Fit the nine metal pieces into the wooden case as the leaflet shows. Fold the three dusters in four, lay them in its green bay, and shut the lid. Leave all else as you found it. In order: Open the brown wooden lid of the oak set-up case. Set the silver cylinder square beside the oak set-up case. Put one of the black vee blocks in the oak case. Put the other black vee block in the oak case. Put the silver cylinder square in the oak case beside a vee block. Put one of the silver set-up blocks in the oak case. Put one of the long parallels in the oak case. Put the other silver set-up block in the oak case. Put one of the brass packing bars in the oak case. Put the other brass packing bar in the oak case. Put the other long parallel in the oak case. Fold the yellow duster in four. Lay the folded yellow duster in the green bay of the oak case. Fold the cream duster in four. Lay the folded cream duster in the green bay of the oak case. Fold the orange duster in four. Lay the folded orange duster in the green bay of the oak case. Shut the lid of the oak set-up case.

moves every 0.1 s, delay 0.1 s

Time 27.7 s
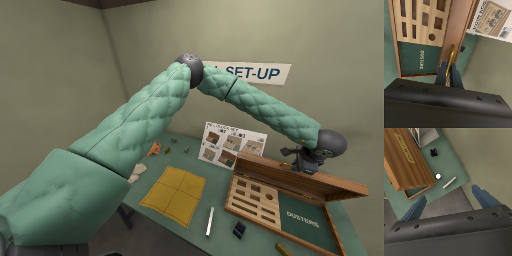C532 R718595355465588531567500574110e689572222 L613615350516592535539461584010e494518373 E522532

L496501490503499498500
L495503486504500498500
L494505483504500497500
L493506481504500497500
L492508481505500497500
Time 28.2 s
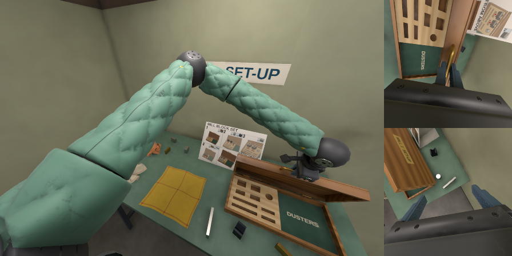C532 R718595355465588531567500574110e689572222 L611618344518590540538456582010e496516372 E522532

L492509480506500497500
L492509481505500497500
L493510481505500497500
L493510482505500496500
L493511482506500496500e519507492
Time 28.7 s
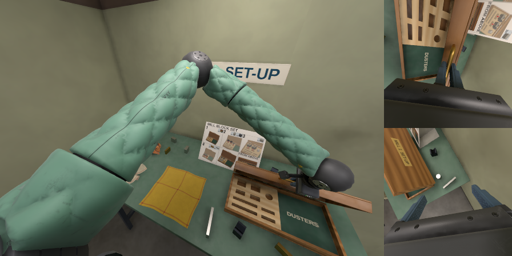C532 R718595355465588531567500574110e689572222 L606624335521585548536447577010e501516369 E522532

L493512483506500497500
L493512483505500497500
L493513484505500497500
L493514484505500497500
L494515485506500497500
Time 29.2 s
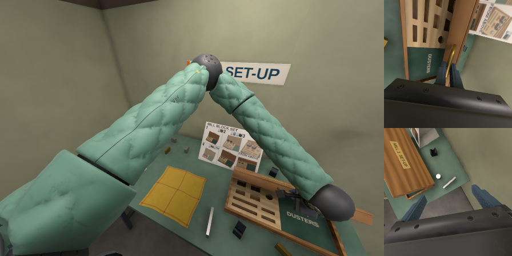C532 R718595356465588531567500574110e689572223 L603631327525579556533438572010e509519366 E522532

L494515485506500497500
L495513488505500497500
L496511490504500498500e516512493
L497508492503500498500e513510494
L498505494502500499500e510508495
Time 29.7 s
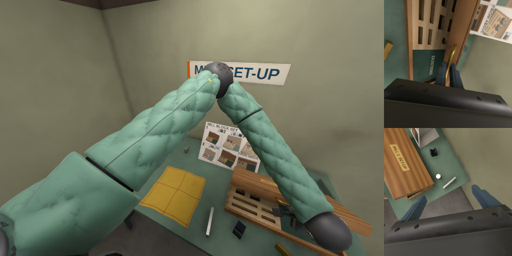C532 R718595356465588531567500574110e689572223 L600639321529572563530431566010e517524362 E522532

L499502496e506505497
Le503504499
hold
hold
R495503500499501499500
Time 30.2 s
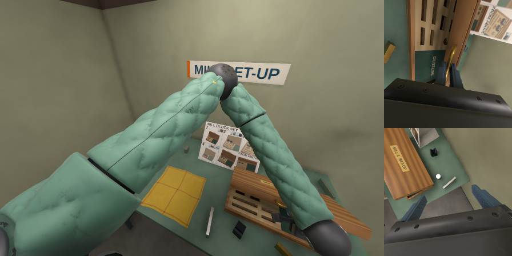C532 R718595356465588531567500574110e689572223 L599641320529571564530430565010e520524361 E522532

R491508501498503498493
R485515502497505498500
R482520502496507497487
R477526503494509496500
R474530504493510495493
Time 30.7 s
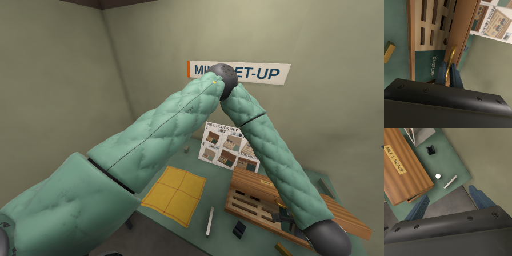C532 R712603357471591529573501569097e689574221 L599641320529571564530430565010e520524361 E522532

R472533505492510495500
R473532505493510495494e497510512
R473532504493510495500e497509513
R472533504493510495493e497510516
R472532504493510495500e496513518
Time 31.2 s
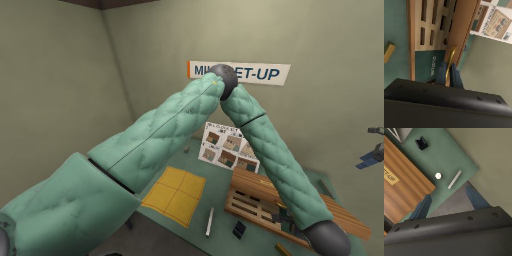C532 R697623360485597520585503552077e689578223 L599641320529571564530430565010e520525361 E522532

R472532505492510495494e495514521
R473532504492510495500e495512522
R472533504493510495494
R475533503493510496500
R477536503493510496500
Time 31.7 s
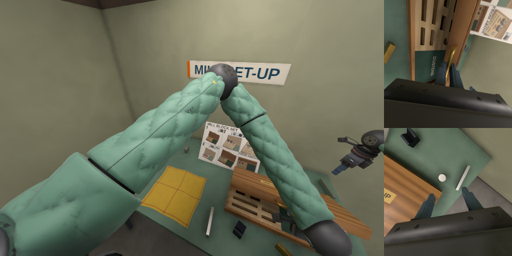C532 R685639362495599510593501537065e687582228 L599641319529571564530430565010e520524361 E522532

R483538502494509497500
R487539501496507498500
R492536500497505499500
R494531500498504499500
R496522500499503499500
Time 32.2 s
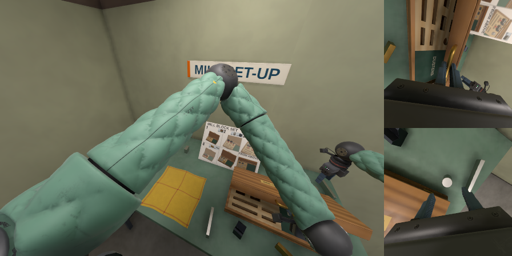C532 R679658363500600501597500525065e684590235 L600641319529571564530430565010e520524360 E522532

R496516500499502500500
R498507500
Re498500509
hold
hold
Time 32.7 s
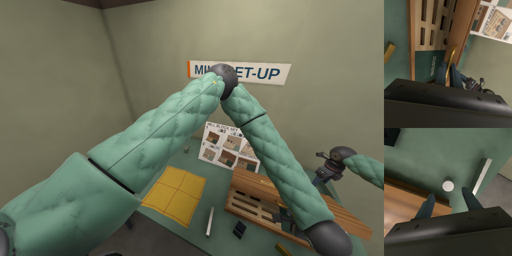C532 R678665363500600500597500522065e683593237 L600641319529571564530430565010e520524360 E522532

R499502499
R499506499500500500497
R499511499
R499515499500500499494
R499520499
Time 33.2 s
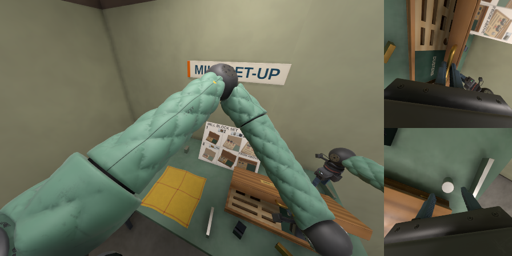C532 R678668363500600500597500523058e683593237 L600641319529571564530430565010e520524360 E522532

R499523499
R498522499
R498518500500500500497
R499512500
R499509499
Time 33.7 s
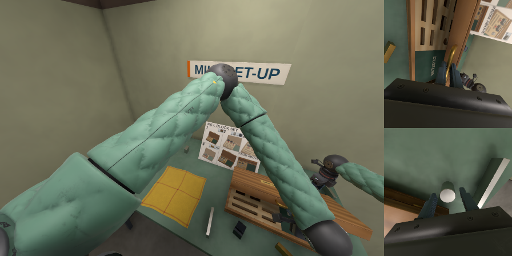C532 R678680363500600500597500523055e682598238 L600641319529571564530430565010e520524360 E522532

hold
hold
hold
R499498500500500500460
R499498500500500500460
R499498499500500500460
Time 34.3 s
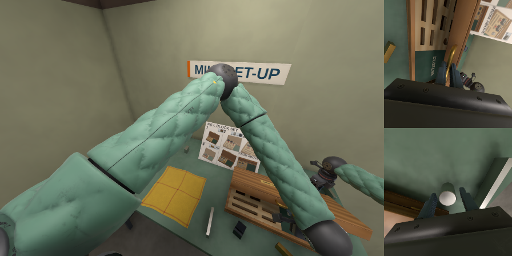C532 R678682363500600500597500523055e681599239 L600641319529571564530430565010e520524360 E522532

R499498499500500500461
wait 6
R498496499
hold
R498496499
hold
hold
R499491499
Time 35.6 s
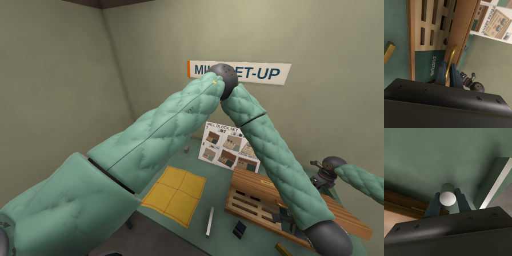C532 R678682363500600500597500523036e681599238 L599641319529571564530430565010e520524360 E522532

R499485499
R499477500
R499471499501499500500
R503470497501496500500
R507475494500493500500
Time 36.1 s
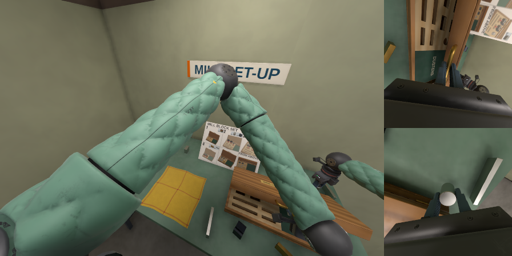C532 R678673362500600500597500524036e682596237 L599641319529571564530430565010e520524360 E522532

R510483493500489500500e502492502
R512490492500486499500
R514494491500484499500
R514496491500483500500
R514496490500484500500
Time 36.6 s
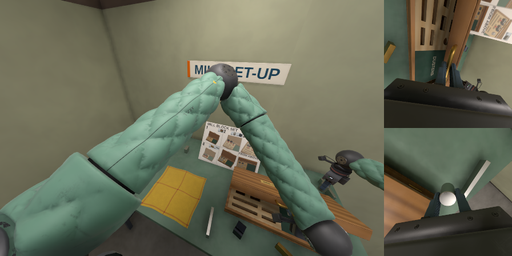C532 R685668359501600500589499545036e684592233 L599641319529571564530430565010e520524360 E522532

R514496490500484500500
R514496490500484500500
R514496490500484500500
R513497489500484499500
R511497489500484499500
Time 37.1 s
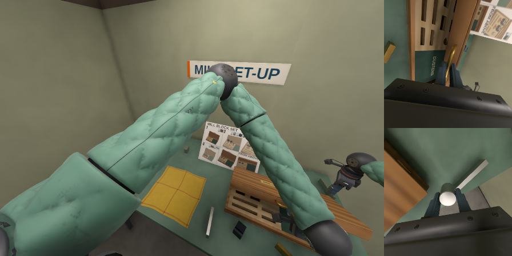C532 R693668354500600500573500569036e685590229 L599641319529571564530430565010e520524360 E522532

R508497488500484500500
R506497486500484500500
R503498478500487500500
R499499470500491500500e503495481
R491499464500494500500e503494475
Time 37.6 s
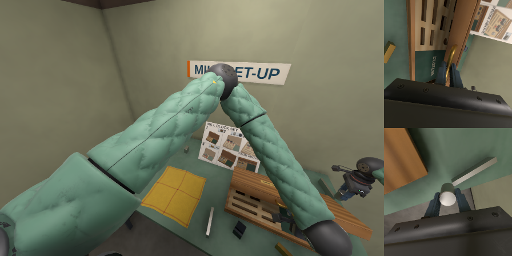C532 R696668346500600500552500585036e687588222 L599641319529571564530430565010e520524360 E522532

R486499462500496500500e503493475
R482501462500496500500
R482501463500496500500
R482503464500496500500
R484507467500496500500
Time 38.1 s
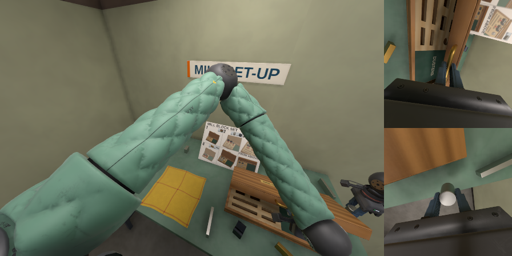C532 R690670328501600501545499589036e688582205 L599641320529571564530430565010e520524361 E522532

R488514477
R494520488
R498519498
R499513499 L500497500
R498505500
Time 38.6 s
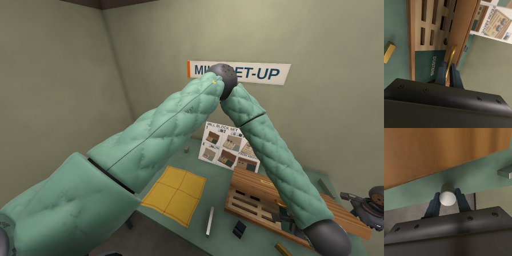C532 R686679320501600501542499591036e688582199 L599641320529571564530430565010e520524361 E522532

R498499499500500500500
hold
hold
hold
R499498500
R499499500
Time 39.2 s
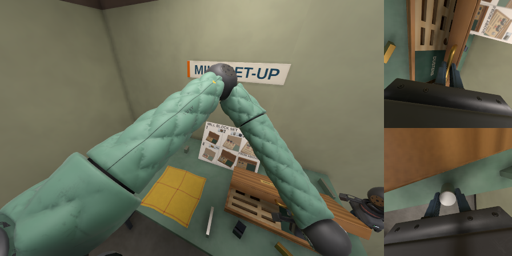C532 R686680320500600500542499591036e688583199 L599641320529571564530430565010e520524361 E522532

R498500500
R498500499
R499500499
R499500499
R499500500
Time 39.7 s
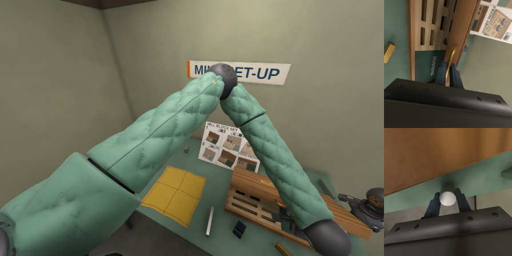C532 R686682320500600501542499591036e688584200 L599641320529571564530430565010e520524361 E522532

hold
R499497499 L498498499
hold
hold
L499497500
